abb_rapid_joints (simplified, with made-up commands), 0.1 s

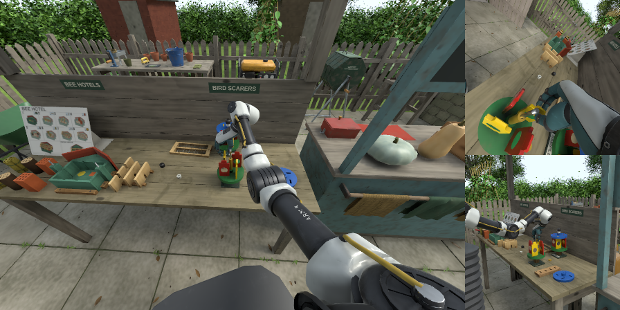R joints 59 3 55 38 -101 -66, 630 -160 182, 0 0 -100, 26 97 0, 11, tips 15 33 125, 24 60 125, 6 58 125, -10 43 56, -22 41 51. Torso joints 381. Base. Camera 82 -28 689, 70 -22 -68, -30 -95 0
MoveAbsJ [59.0,3.3,54.9,38.2,-100.6,-66.2], v10, fine, tool0;
g_MoveTo 10.8;
Set_thumb [15.0,33.3,124.6];
Set_index [23.7,60.0,124.6];
Set_middle [6.1,58.2,125.3];
Set_ring [-10.0,42.9,56.3];
Set_little [-21.8,41.4,50.9];
Set_torso [380.8];
Set_base [0.0,0.0,0.0];

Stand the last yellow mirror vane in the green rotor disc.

MoveAbsJ [60.2,4.5,57.5,39.0,-102.7,-63.1], v150, fine, tool0;
g_MoveTo 50.0;
Set_thumb [15.0,13.2,124.6];
Set_index [23.7,80.4,125.6];
Set_middle [6.0,80.2,125.2];
Set_ring [-10.0,41.4,59.2];
Set_little [-20.8,38.8,55.0];
